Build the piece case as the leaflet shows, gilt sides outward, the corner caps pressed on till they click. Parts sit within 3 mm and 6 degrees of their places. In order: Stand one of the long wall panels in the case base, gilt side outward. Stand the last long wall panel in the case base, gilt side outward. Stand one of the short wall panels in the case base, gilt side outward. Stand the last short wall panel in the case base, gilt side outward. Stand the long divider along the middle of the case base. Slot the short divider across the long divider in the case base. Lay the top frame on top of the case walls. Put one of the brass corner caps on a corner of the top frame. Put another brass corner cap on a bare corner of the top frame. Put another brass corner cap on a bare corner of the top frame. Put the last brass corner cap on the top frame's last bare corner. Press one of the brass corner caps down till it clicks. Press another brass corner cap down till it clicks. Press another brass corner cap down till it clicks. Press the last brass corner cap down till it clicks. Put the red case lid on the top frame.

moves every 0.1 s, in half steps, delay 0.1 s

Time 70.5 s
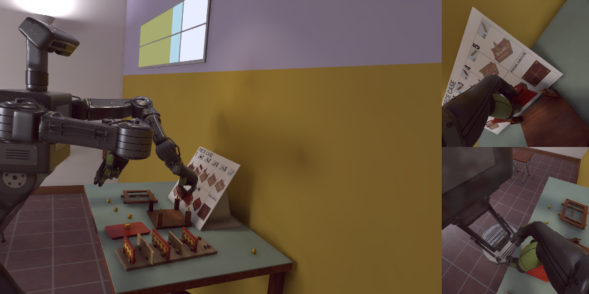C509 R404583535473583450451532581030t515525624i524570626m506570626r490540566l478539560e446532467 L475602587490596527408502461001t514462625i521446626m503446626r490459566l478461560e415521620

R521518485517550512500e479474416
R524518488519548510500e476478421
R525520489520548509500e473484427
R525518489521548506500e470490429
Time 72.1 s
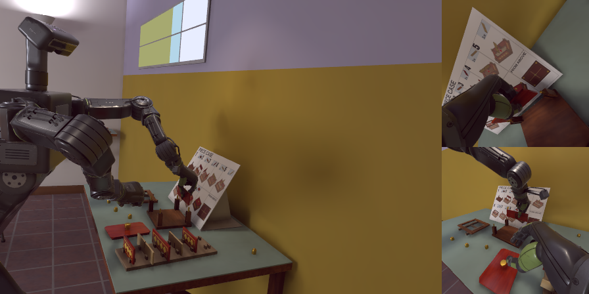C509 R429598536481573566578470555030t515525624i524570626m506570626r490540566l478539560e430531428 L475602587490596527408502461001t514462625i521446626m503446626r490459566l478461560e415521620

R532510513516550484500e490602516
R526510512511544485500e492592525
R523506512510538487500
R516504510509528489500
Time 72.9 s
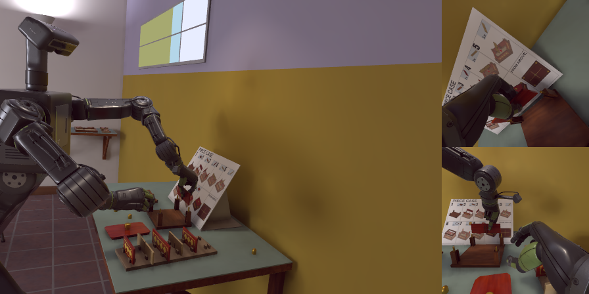C509 R440601540528562574588452506030t515525624i524570626m506570626r490540566l478539560e428559435 L475602587490596527408502461001t514462625i521446626m503446626r490459566l478461560e416521620

R498498501
hold
R500498503
R498498504 L497498503
R498498504
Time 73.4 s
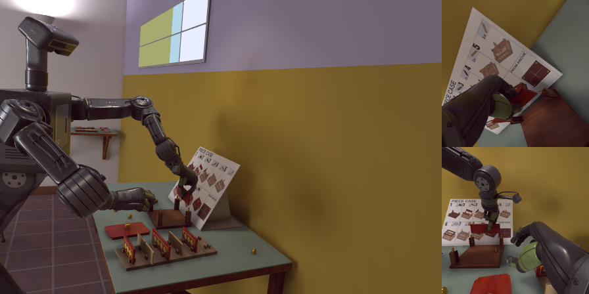C509 R440601540529561574587452506030t515525624i524570626m506570626r490540566l478539560e428559435 L475602587490596527408502461001t514462625i521446626m503446626r490459566l478461560e416521620

R498498501
hold
hold
L500498497504502502500
L501500494507502502500
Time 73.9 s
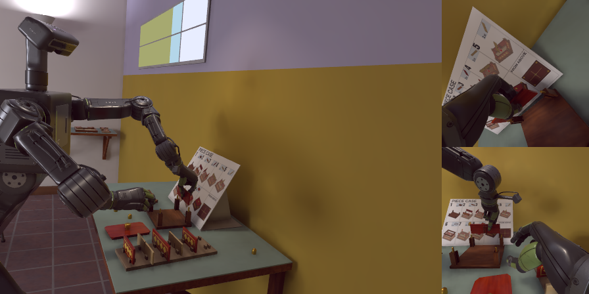C509 R440601540529561574587452506030t515525624i524570626m506570626r490540566l478539560e428559436 L475602587490596528408502461001t514462625i521446626m503446626r490459566l478461560e415521620

L499504496506502501500
L497504500
L498508501
L498514501500500500500e505504491
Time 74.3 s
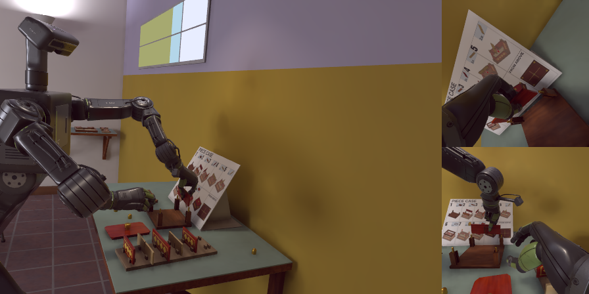C509 R440601540529561574587452506030t515525624i524570626m506570626r490540566l478539560e428559436 L475603587490594531407502462001t514462625i521446626m503446626r490459566l478461560e416521618

L497516503e505504491
L497512503e503506495
L497510503e502510499
L497508500
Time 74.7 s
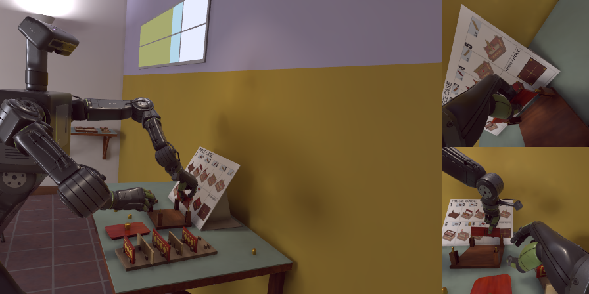C509 R440601540529561574587452506030t515525624i524570626m506570626r490540566l478539560e428559436 L475607587489594531407502462001t514462625i521446626m503446626r490459566l478461560e417522617

L499506498
L500504497
L500504497
L497504500497500500500
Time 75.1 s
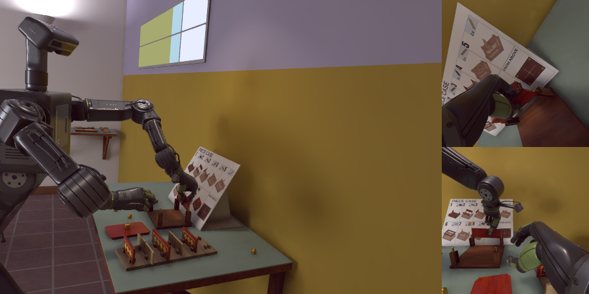C509 R440601540529561574587452506030t515525624i524570626m506570626r490540566l478539560e428559436 L475609587489594531408502462001t514462625i521446626m503446626r490459566l478461560e417524616

L496504501495500497500
L495502504495500497500
L495500504496500498500
hold
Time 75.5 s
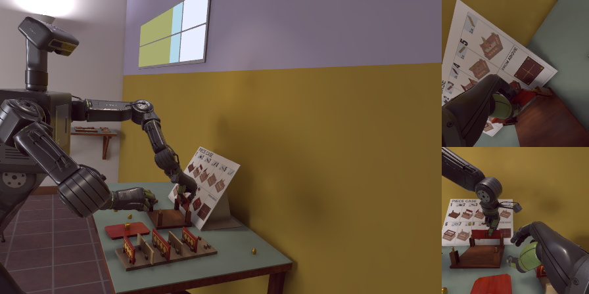C509 R440601540529561574587452506030t515525624i524570626m506570626r490540566l478539560e428559436 L475610587491596528408502462001t514462625i521446626m503446626r490459566l478461560e417525618

hold
L498502501
L498508501
L497518500
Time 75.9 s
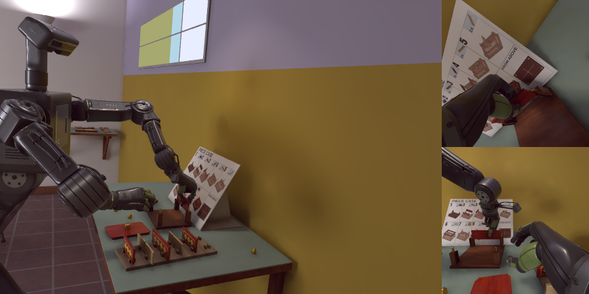C509 R440601540529561574587452506030t515525624i524570626m506570626r490540566l478539560e428559436 L475611587491596528408502462001t514462625i521446626m503446626r490459566l478461560e417525618

L497526500
L497530500499500498500
L497528500
L497522500
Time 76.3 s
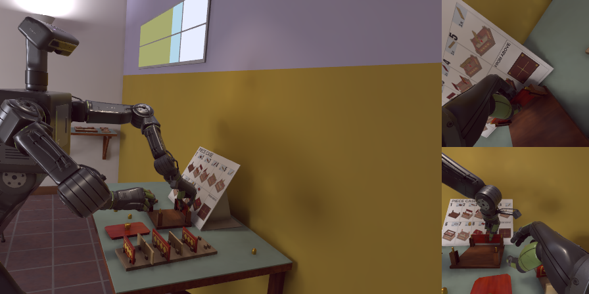C509 R440601540529561574587452506030t515525624i524570626m506570626r490540566l478539560e428559436 L475617587491596527408502462001t514462625i521446626m503446626r490459566l478461560e417529617

L497516500
L498510501
L498504501
hold
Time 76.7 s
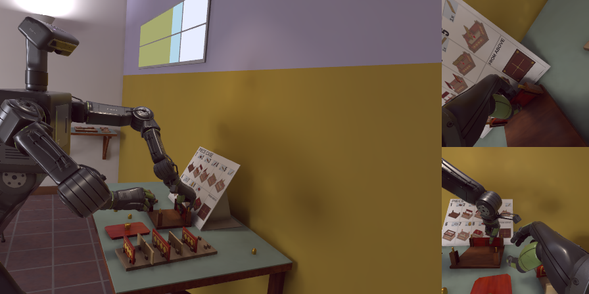C509 R440601540529561574587452506030t515525624i524570626m506570626r490540566l478539560e428559436 L475621587491596527408502462001t514462625i521446626m503446626r490459566l478461560e417532617

hold
hold
R491498502501498504500 Lt499499500i500500499m500500499
R484500506504496507500 Lt501500500i500501500m500501500
R471506512506492513500 Lt500502500i500498500m500498500
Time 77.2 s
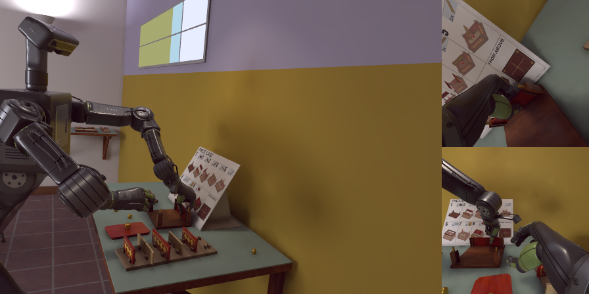C509 R440601540527562574588453506030t515525624i524570626m506570626r490540566l478539560e428559436 L475621587491596527408502462002t514463625i521446626m503446626r490459566l478461560e417532617

R456512516508488522500 Lt500504500i499496500m499496500
R443522519510486528500e481526493 L497492500t500509499i500489499m500489499
R439532520513486531500e470538489 L497484500m501490499
R443536519512486529500e470538489 L499468498t500505500i502493500m502494500
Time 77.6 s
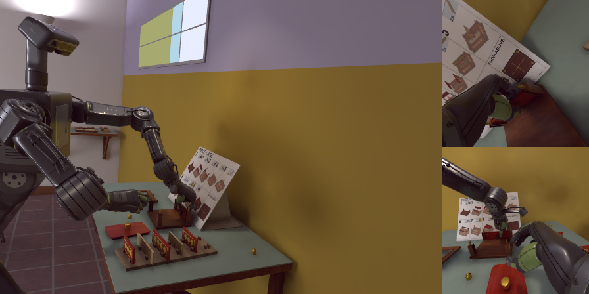C509 R431604544512560579594466511030t515525624i524570626m506570626r490540566l478539560e426562435 L475620587491596527408502462012t514468625i521440626m503440626r490459566l478461560e417532617

R453532516511488525500 L499456496499500498500i502498500m502498500e498468504
R469524510507492518500 L496448485496498498500m502500500
R481516505505494509500e488510495 L494442471490498498500t501499500
R491508502501496504500e489508493 L492446450485498494500m501500500
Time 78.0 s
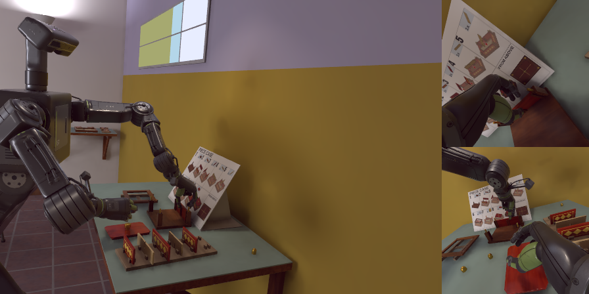C509 R420611547494554584597484517030t515525624i524570626m506570626r490540566l478539560e421569434 L475612585492596526408503461024t514473625i523434625m505434625r490459566l478461560e417526618

Re497502497 L489454428481496493500
R497498500500500500500 L487464412481496493500
L487472407480496491500
L487480404480494491500e516504463
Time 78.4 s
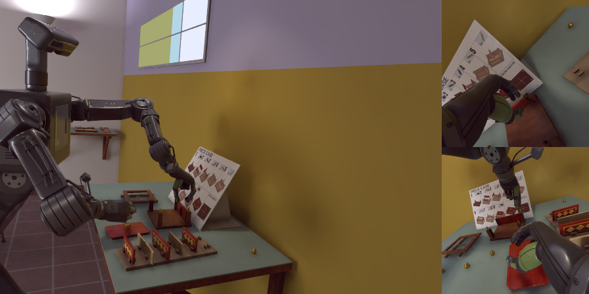C509 R419612548492553584597485519030t515525624i524570626m506570626r490540566l478539560e420570433 L473602570497599513409502459023t515472625i523434625m506434625r490459566l478461560e418522615

L486484402480494491500e518508453
L486490399480496491500e517512452
L485494398480496491500e516516448
L486494399478496490500e515518446
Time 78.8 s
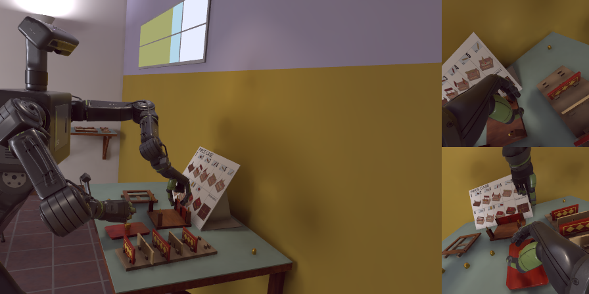C509 R419612547492553584597485519030t515525624i524570626m506570626r490540566l478539560e420570433 L470599548503600497411502455023t515472625i523434625m506434625r490459566l478461560e422524606

L485500401478496490500e514526442
L487506404478496490500
L487512407478496490500e505560449
L486518415481496490500e498580457
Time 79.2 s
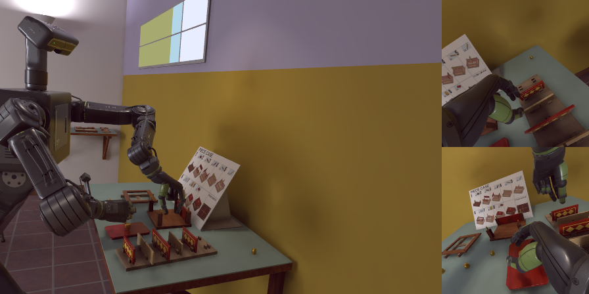C509 R419612547492553584597485518030t515525624i524570626m506570626r490540566l478539560e419570433 L468599527510598484412501452023t515472625i523434625m506434625r490459566l478461560e424529593

L487526428482496491500e491588464
L491530448485498492500e487576472
L494530468489498493500e486560480
L496522485e488544492
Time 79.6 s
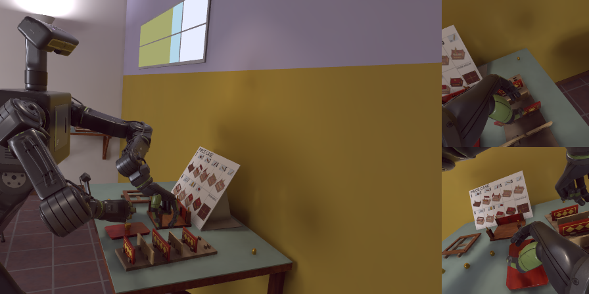C509 R419612547492553584597485518030t515525624i524570626m506570626r490540566l478539560e420570433 L466605508517594470414500450023t515472625i523434625m506434625r490459566l478461560e423546584

L497514497e492530496
hold
L497500503
hold
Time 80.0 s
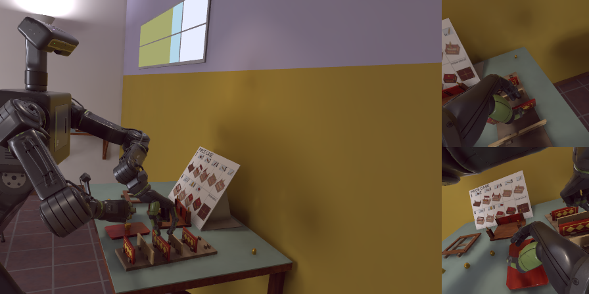C509 R419612547492553584597485519030t515525624i524570626m506570626r490540566l478539560e420570433 L466609506519593468414500449023t515472625i523434625m506434625r490459566l478461560e421553583

hold
L498504501
L498512501e492522499
L498522501499498498500e485540497
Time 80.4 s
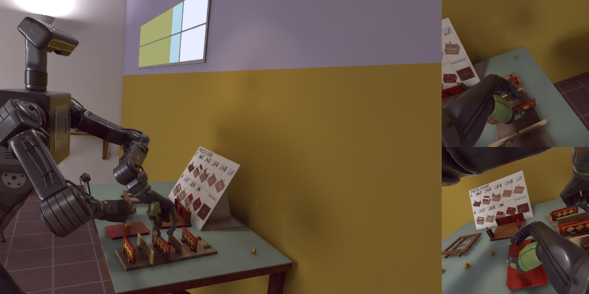C509 R419612547492553584597485519030t515525624i524570626m506570626r490540566l478539560e420570433 L466609506519593468414500449023t515472625i523434625m506434625r490459566l478461560e421554583

L498530501e481546495
L498532501e479548494
L498528501e481542495
L498520501e485530494
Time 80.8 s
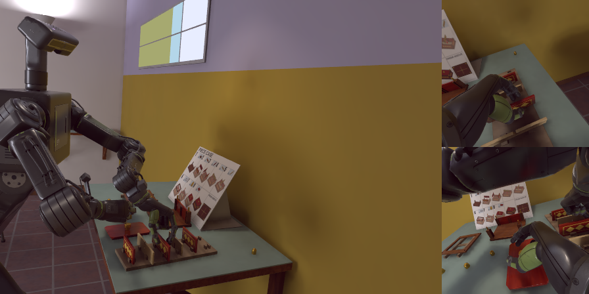C509 R419612547492553584597485519030t515525624i524570626m506570626r490540566l478539560e420570433 L466616506519593468414500448023t515472625i523434625m506434625r490459566l478461560e417563582

L498512501e489520496
L498504501500500500500
L497500503
hold
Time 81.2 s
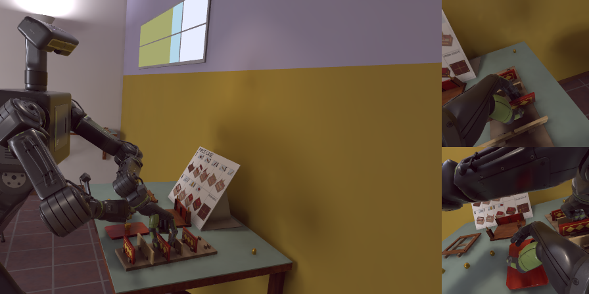C509 R419612547492553584597485519030t515525624i524570626m506570626r490540566l478539560e420570433 L466619506519593468414500448023t515472625i523434625m506434625r490459566l478461560e415568582

hold
Lt501492500i498506500m498507500
Lt501489500m497506501
Li499506500m498506501
Li499506500m500506500
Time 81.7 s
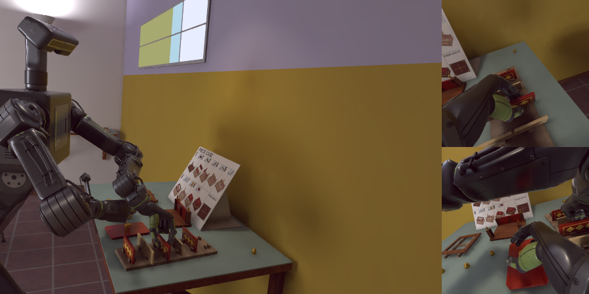C509 R419612547492553584597485519030t515525624i524570626m506570626r490540566l478539560e420570433 L466619506519593468414500448012t516466625i522439625m504439626r490459566l478461560e415568582

Li499506500m500505499
hold
Lt499497499i500504500m500505498
Lt499495498i500505499m501506497
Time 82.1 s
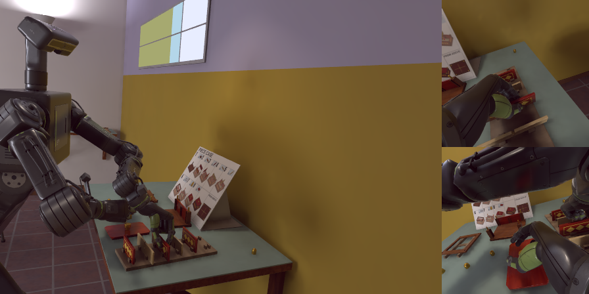C509 R419612547492553584597485519030t515525624i524570626m506570626r490540566l478539560e420570433 L466619506519593468414500448004t516463625i521444626m504444626r490459566l478461560e415568582

Lt499493497i501506498m501507496
Lt499492497m501507496
Lt499489496i500502499m500507496
Lt499487496i499501499
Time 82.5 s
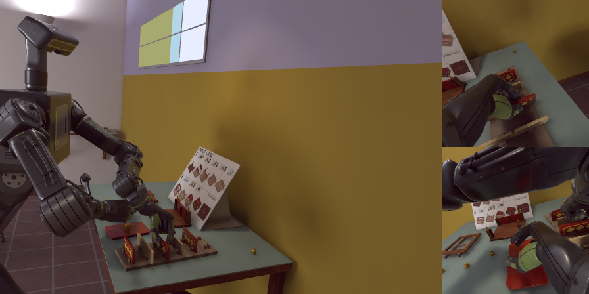C509 R419612547492553584597485519030t515525624i524570626m506570626r490540566l478539560e420570433 L466619506519593468414500448002t516464625i522447625m505446625r490459566l478461560e415568582

hold
L498494501
L498492501t498497500i499501500m500500501
L498492501i499503500m501501501
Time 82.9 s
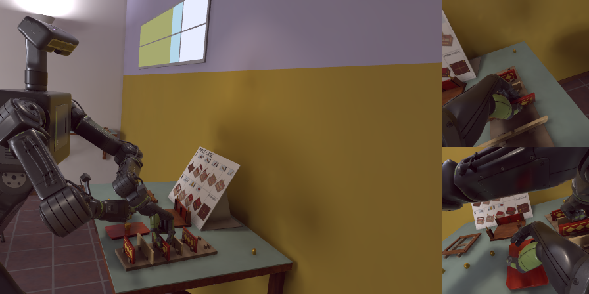C509 R419612547492553584597485519030t515525624i524570626m506570626r490540566l478539560e420570433 L466619506519593468414500448001t515462624i521445625m504445625r490459566l478461560e415568582

L498492501t498496499i499504499
L498490501t499494498i500506498m501504498
L498486501t499492497m500505497
L497476503t500490496i501505498m500505496
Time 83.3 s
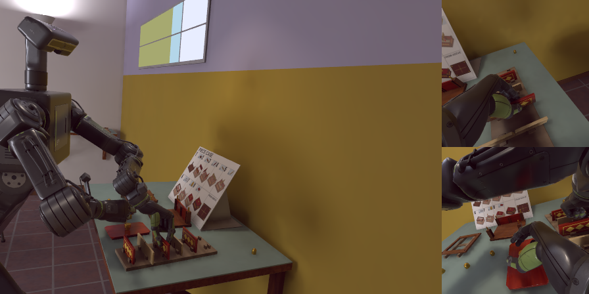C509 R419612547492553584597485519030t515525624i524570626m506570626r490540566l478539560e420570433 L466618506519593468414500448002t514463625i520445626m505445626r490459566l478461560e415567582

L497462503
L496450508
L494442518t499498500i499500500m499501501
L488442536500502500500t500496500i498500500m499502501e511474541
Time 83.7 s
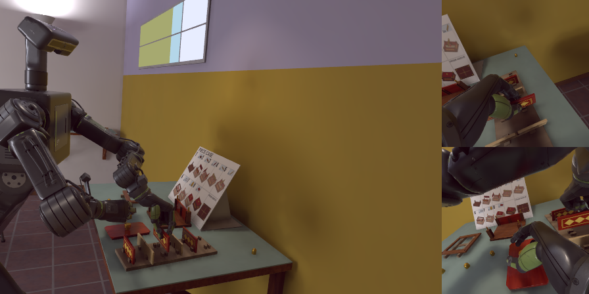C509 R419612547492553584597485519030t515525624i524570626m506570626r490540566l478539560e420570433 L466610506519593468414500448002t514462624i522446625m505445625r490459566l478461560e416565583

L482448557500504500500t500494499m499503500e506476560
L479460578500504500500t501492498m500504498e496484579
L473472590500504500500t501490497i500503499m500505497e486490592
L471478597500506500500t502489496i501504498m501505496e477490600
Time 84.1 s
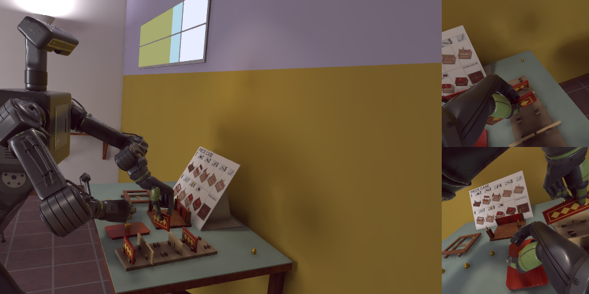C509 R419612547492553584597485519030t515525624i524570626m506570626r490540566l478539560e420570433 L463600518519593467413500450002t513462625i520444626m503445626r490459566l478461560e417560596

L471482600500506500500e468488602
L471484600501506502500e458488600
L471486600e451484598
L471486600500504500500e441478598
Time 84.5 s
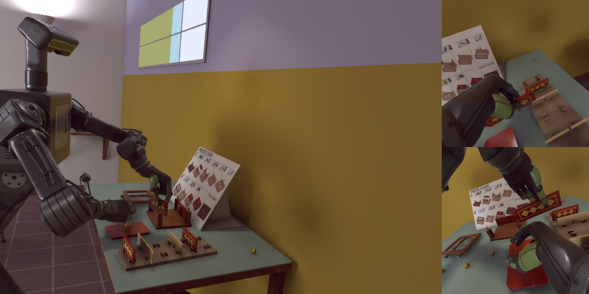C509 R419612547492553584597485519030t515525624i524570626m506570626r490540566l478539560e420570433 L457596540518593467411500454001t514461624i521443626m504445625r490459566l478461560e410558619

L471488600500506500500e431474599
L471492600500506500500
L472498594500506500500
L476508577
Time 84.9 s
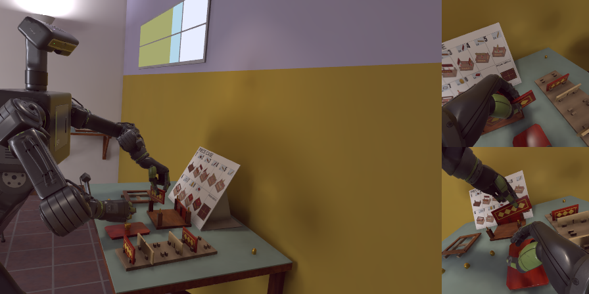C509 R419612547492553584597485519030t515525624i524570626m506570626r490540566l478539560e420570433 L452594559517593466410500457001t514461624i521443626m504445625r490459566l478461560e395553640

L483516558501502502500
L490520535501502502500
L494522515
L498520504
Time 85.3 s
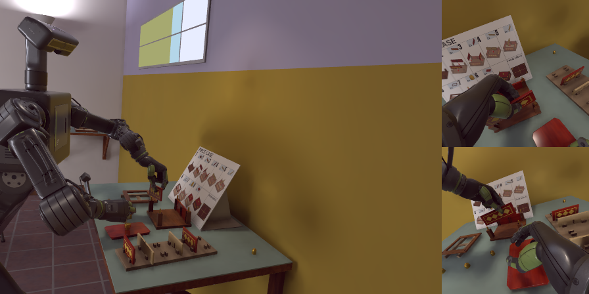C509 R419612548492553584597485519030t515525624i524570626m506570626r490540566l478539560e420570433 L447597575515593466409500460001t514461624i521443626m504445625r490459566l478461560e382551650

L498512501500500500500
hold
hold
L499498498
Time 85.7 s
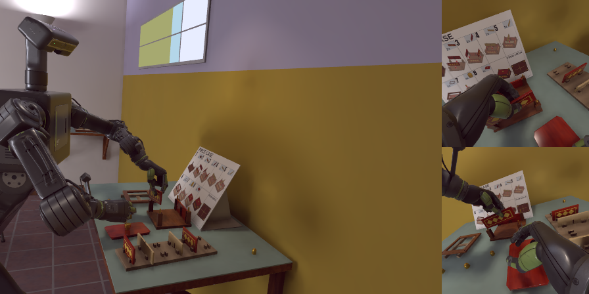C509 R419612548492553584597485519030t515525624i524570626m506570626r490540566l478539560e420570433 L447600576515593466408500460001t514461624i521443626m504445625r490459566l478461560e381552650

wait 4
L497498497
hold
hold
hold
L499496498504502499500
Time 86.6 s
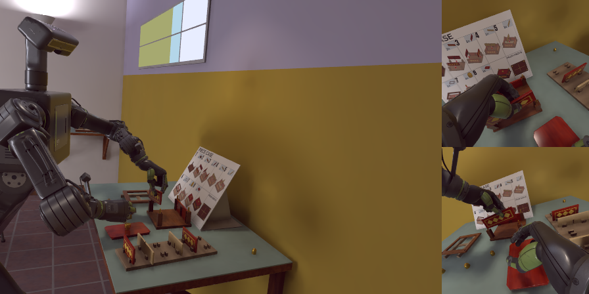C509 R419612548492553584597485519030t515525624i524570626m506570626r490540566l478539560e420570433 L447600576515593466408500460001t514461624i521443626m504445625r490459566l478461560e381552650

L500492497507504499500e513490497
L499494496513506500500
L501498494518508500500
L501500494517508499500
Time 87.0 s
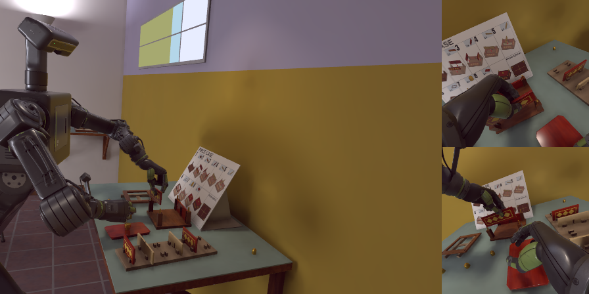C509 R419612548492553584597485519030t515525624i524570626m506570626r490540566l478539560e420570433 L448600575514595472407503463001t514461624i521443626m504445625r490459566l478461560e383551649

L499502496513506500500
hold
hold
hold
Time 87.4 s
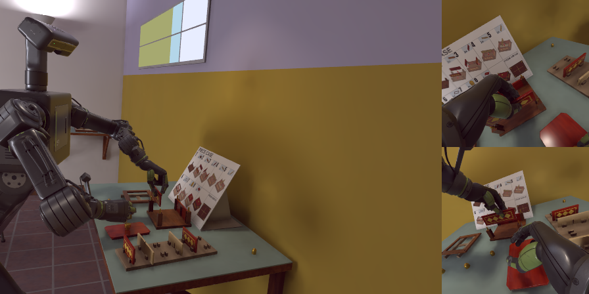C509 R419612548492553584597485519030t515525624i524570626m506570626r490540566l478539560e420570433 L448600575513597479406506467001t514461624i521443626m504445625r490459566l478461560e386551647

L499500498504500502500
L500502497508500504500
L500504497507500502500
L499504498
L497508500
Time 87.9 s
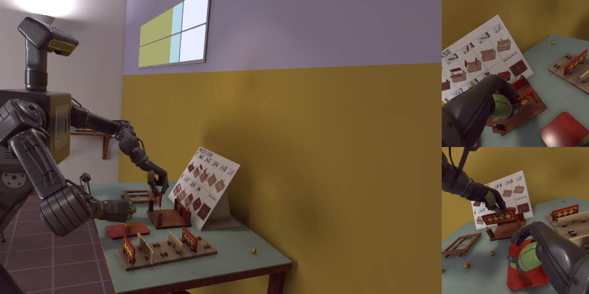C509 R419612548492553584597485519030t515525624i524570626m506570626r490540566l478539560e420570433 L448601575512598482406506467001t514461624i521443626m504445625r490459566l478461560e389551646

L497514500
L497516500
L497514500
L497512500
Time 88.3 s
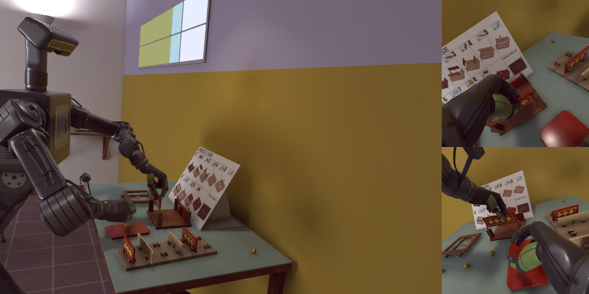C509 R419612548492553584597485519030t515525624i524570626m506570626r490540566l478539560e420570433 L448604575512598483406506467001t514461624i521443626m504445625r490459566l478461560e388553645

L499508498
L500506497
L500504497
L499504498499500498500
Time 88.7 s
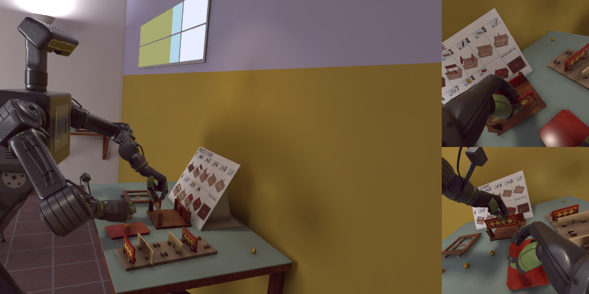C509 R419612548492553584597485519030t515525624i524570626m506570626r490540566l478539560e420570433 L448607575512598483406506467001t514461624i521443626m504445625r490459566l478461560e388554645

L497504500496500498500
L496504501496500498500
L497502503495500497500
L497500503
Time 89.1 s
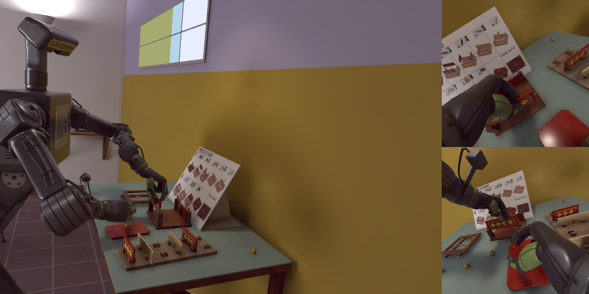C509 R419612548492553584597485519030t515525624i524570626m506570626r490540566l478539560e420570433 L448608575513597481406506467001t514461624i521443626m504445625r490459566l478461560e387555645

hold
hold
L499502498
L499510498
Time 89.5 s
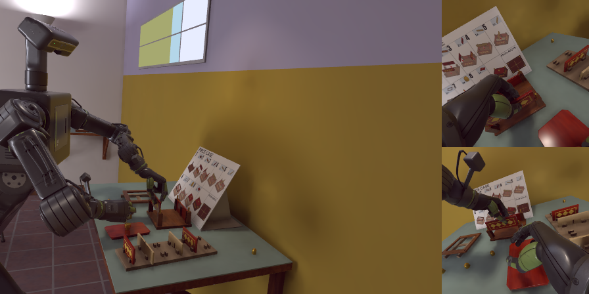C509 R419612548492553584597485519030t515525624i524570626m506570626r490540566l478539560e420570433 L448608575514597479406506467001t514461624i521443626m504445625r490459566l478461560e385555646

L497520500e500504497
L497526500e500506497
L500528500
L499528498
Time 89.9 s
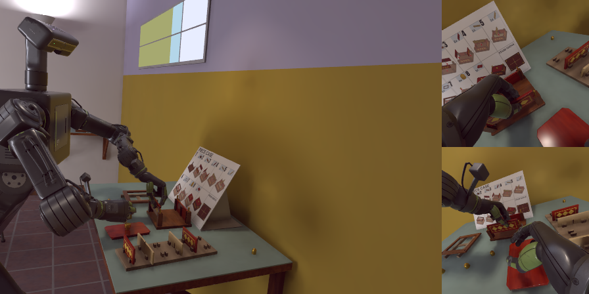C509 R419612548492553584597485519030t515525624i524570626m506570626r490540566l478539560e420570433 L448613575514597479406506467001t514461624i521443626m504445625r490459566l478461560e385557646

L499522498
L497518500
L499510498
L499504498
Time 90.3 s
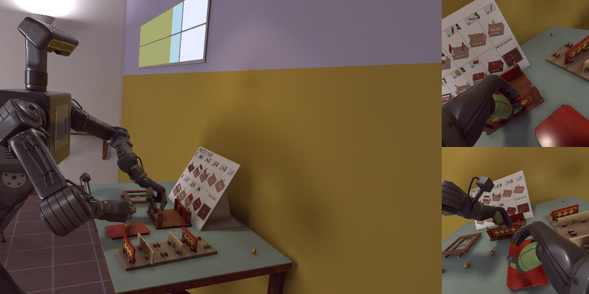C509 R419612548492553584597485519030t515525624i524570626m506570626r490540566l478539560e420570433 L448618575514597479406506467001t514461624i521443626m504445625r490459566l478461560e385559645

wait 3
Lt499500500i500501500m500501500
Lt501500500i500501500m500501500
Lt500502500i500498500m500498500
Lt500503500i499496500m500496500
L499492498t500510500i500490500m500489500
